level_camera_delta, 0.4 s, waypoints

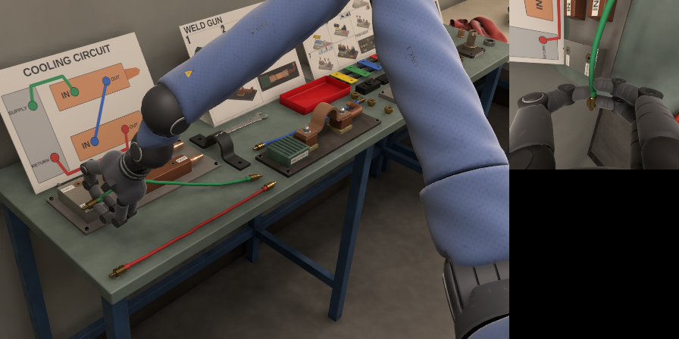R -297 763 983, -52 77 37, 62 64 -45, 5, tips 0 -17 159, 15 8 160, -15 13 160. Base. Camera 856, 3 56 83, 100 -5 0

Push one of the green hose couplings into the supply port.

R476481542558479510495t500517490i500489492m500486493 B500500500
